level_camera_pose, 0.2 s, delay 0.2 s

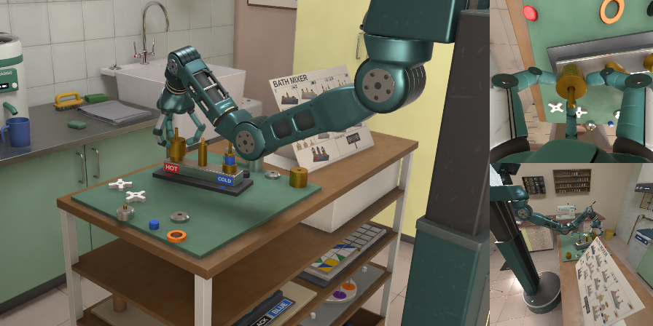R -166 466 1365, 0 100 0, 43 0 -90, 51, tips 0 -35 139, 29 17 138, -29 17 138. Base. Camera 568, 1 35 94, 100 -4 0
R458617591500600500543500410051t500500500i500500500m500500500 B500500500

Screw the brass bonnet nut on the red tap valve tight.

R459617591500600501559500420043t500502499i499500499m507496498
